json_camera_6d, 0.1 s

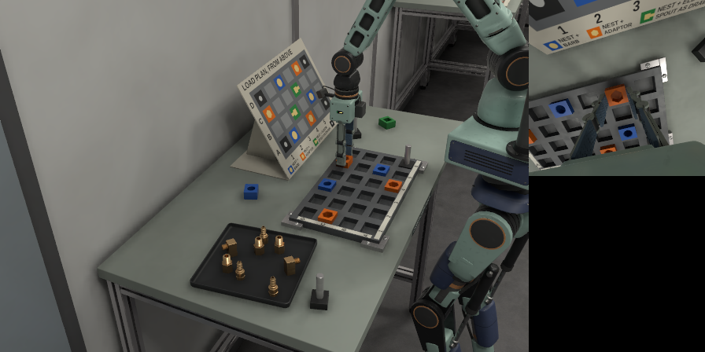R 228 -62 1643, 5 85 53, 45 -49 75, 41. Base. Camera 871, -4 -85 -53
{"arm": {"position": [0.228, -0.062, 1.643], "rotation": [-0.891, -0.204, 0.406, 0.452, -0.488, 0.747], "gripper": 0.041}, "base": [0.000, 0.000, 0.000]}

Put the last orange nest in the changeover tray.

{"arm": {"position": [0.228, -0.058, 1.646], "rotation": [-0.892, -0.203, 0.405, 0.450, -0.490, 0.746], "gripper": 0.030}, "base": [0.000, 0.000, 0.000]}
